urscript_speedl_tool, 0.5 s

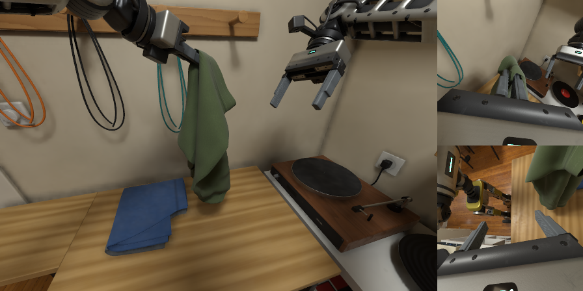R 167 88 362, -48 77 -43, -44 21 87, 101. L -55 5 438, 60 42 68, 75 0 -66, 9. Base. Head -14 29. Camera 1340, 0 48 88, 100 0 0

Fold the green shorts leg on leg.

speedl(in_tool([0.008, 0.038, 0.004, -0.15, 0.43, 0.43]), a=5) # right
rq_move(28) # right
speedl(in_tool([0.004, -0.019, 0.001, -0.03, 0.00, 0.02]), a=5) # left
rq_move(243) # left
set_base([0.000, 0.000, 0.000])
set_head([0.00, 0.00])
